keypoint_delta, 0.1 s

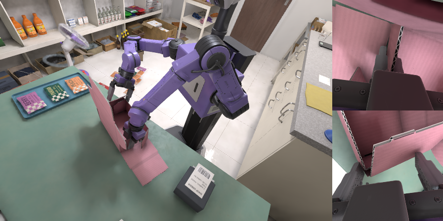R -168 598 584, -27 86 -44, -73 -48 -48, 94. L -81 684 369, -19 96 -19, -71 0 71, 7. Base. Camera 1502, 10 74 66, 99 -14 0

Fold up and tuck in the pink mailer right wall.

R508498480477506541505509504 L500508500504500495495500504 B500500500
